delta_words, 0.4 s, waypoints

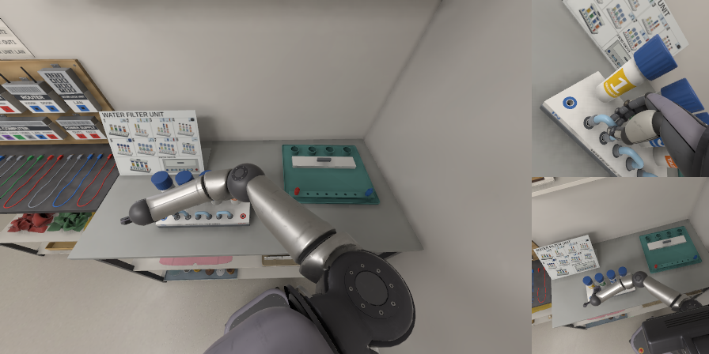R -334 603 314, 0 100 -1, -3 1 100, 7, tips 12 30 105, 20 49 105, 5 49 105, -9 36 47. Base. Head -31 52. Camera 695, 0 78 62, 100 0 0

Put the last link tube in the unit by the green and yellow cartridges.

R down 12 close 7t500512496i499495498m500493497r500499500 B500500500 E499500
